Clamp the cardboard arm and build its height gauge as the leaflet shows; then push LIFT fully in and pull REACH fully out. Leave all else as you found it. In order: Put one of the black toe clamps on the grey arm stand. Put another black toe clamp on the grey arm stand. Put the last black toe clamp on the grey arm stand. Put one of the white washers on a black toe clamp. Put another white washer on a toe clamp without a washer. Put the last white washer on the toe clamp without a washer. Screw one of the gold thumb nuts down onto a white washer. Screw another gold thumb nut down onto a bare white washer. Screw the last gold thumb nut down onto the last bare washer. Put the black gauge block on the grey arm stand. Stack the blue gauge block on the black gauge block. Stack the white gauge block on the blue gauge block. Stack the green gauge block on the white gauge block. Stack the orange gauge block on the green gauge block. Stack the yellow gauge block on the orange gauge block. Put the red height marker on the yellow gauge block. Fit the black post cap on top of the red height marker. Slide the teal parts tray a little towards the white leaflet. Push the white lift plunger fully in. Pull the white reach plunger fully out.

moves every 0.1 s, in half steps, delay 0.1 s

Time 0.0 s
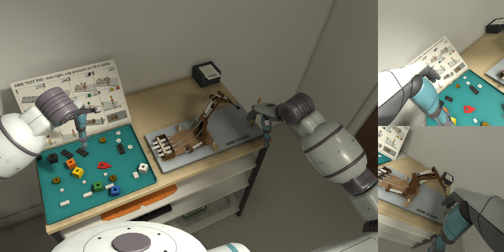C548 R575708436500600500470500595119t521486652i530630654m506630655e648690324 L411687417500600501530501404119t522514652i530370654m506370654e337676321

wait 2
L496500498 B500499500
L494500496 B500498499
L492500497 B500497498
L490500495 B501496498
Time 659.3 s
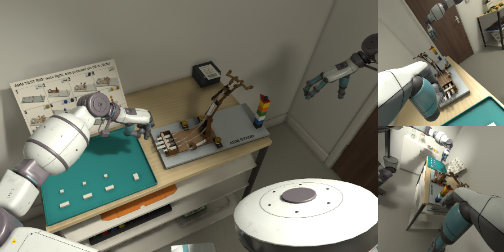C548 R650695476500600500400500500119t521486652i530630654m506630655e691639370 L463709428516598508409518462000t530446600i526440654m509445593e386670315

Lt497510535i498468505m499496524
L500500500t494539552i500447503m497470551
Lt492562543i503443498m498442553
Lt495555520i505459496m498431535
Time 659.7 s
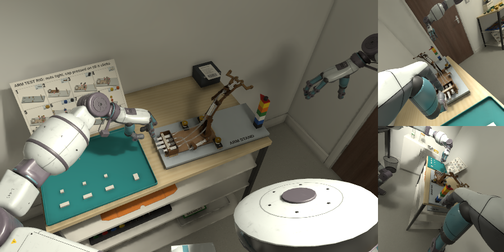C548 R650695476500600500400500500119t521486652i530630654m506630655e691639371 L463709428516598508409518462027t526465644i525403659m506432633e386670315

Lt498533501i504477495
Lt499514497m500476501
hold
hold
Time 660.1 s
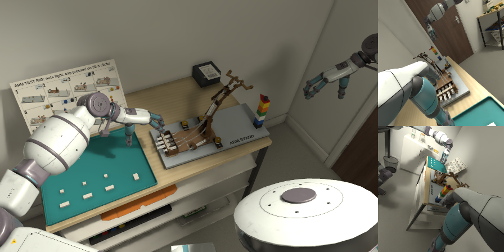C548 R650695476500600500400500500119t521486652i530630654m506630655e691639371 L463709428516598508409518462119t522511652i530370654m505371655e386670315

hold
hold
hold
hold
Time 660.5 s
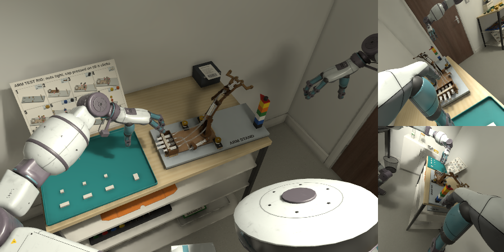C548 R650695476500600500400500500119t521486652i530630654m506630655e691639371 L463709428516598508409518462119t521513652i530370653m506370655e386670315

hold
hold
hold
hold
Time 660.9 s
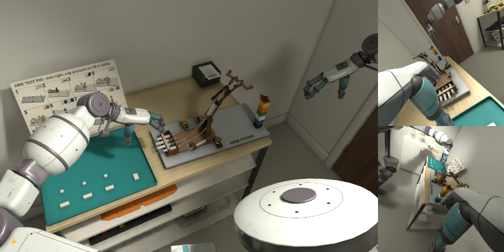C548 R650695476500600500400500500119t521486652i530630654m506630655e691639371 L463709428516598508409518462119t521514652i530370653m506370655e386670315

done
